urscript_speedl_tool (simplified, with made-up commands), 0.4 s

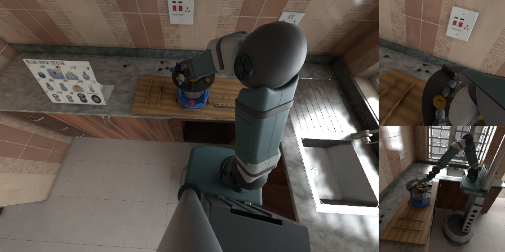R -62 579 539, -44 90 3, 15 4 99, 15, tips 12 27 107, 17 69 107, 7 44 65. Base. Head 12 67. Camera 831, 0 92 39, 100 0 0

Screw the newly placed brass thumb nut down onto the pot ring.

speedl(in_tool([0.001, 0.000, 0.000, 0.00, 0.00, 0.00]), a=5)
rq_move(187)
set_thumb([0.010, -0.012, 0.000])
set_index([0.000, -0.002, 0.000])
set_middle([0.000, 0.000, 0.012])
set_base([0.000, 0.000, 0.000])
set_head([0.00, 0.00])
